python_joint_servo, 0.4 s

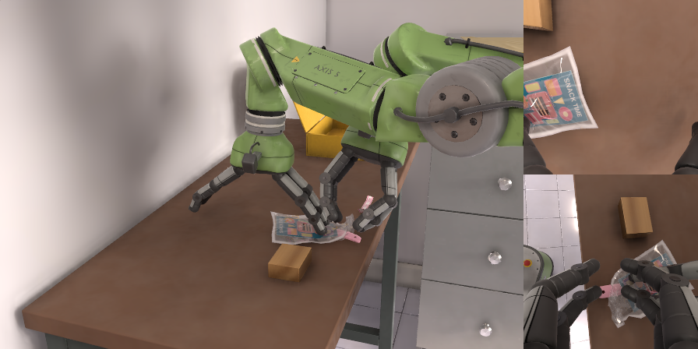R joints -25 4 69 30 59 -105 44, 539 134 824, 5 50 -86, 95 23 19, 23, tips 18 -20 146, 18 19 146, -18 20 146, -18 -19 146. L joints -4 39 26 35 36 -119 -111, 679 175 793, 7 7 -100, 90 42 9, 126, tips 18 101 127, 18 -102 128, -18 -100 130, -18 102 129. Torso joints 607. Base. Camera 138 773 1175, 62 -70 -35, -76 -65 -3
right.servo_j([-0.432, 0.072, 1.197, 0.526, 1.030, -1.828, 0.761])
right.gripper.move(0.023)
right.move_thumb(0.018, -0.020, 0.146)
right.move_index(0.018, 0.019, 0.146)
right.move_middle(-0.018, 0.020, 0.146)
right.move_ring(-0.018, -0.019, 0.146)
left.servo_j([-0.069, 0.687, 0.458, 0.607, 0.631, -2.080, -1.936])
left.gripper.move(0.126)
left.move_thumb(0.018, 0.101, 0.127)
left.move_index(0.018, -0.102, 0.128)
left.move_middle(-0.018, -0.100, 0.130)
left.move_ring(-0.018, 0.102, 0.129)
torso.move(0.607)
base.move(0.000, 0.000, 0.000)

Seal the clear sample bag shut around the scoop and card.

right.servo_j([-0.434, 0.081, 1.161, 0.524, 1.011, -1.793, 0.735])
right.gripper.move(0.025)
right.move_index(0.018, 0.020, 0.147)
right.move_middle(-0.018, 0.021, 0.146)
right.move_ring(-0.018, -0.020, 0.146)
left.servo_j([-0.071, 0.672, 0.460, 0.622, 0.618, -2.069, -1.940])
left.move_index(0.018, -0.103, 0.128)
left.move_middle(-0.018, -0.104, 0.127)
left.move_ring(-0.018, 0.103, 0.129)
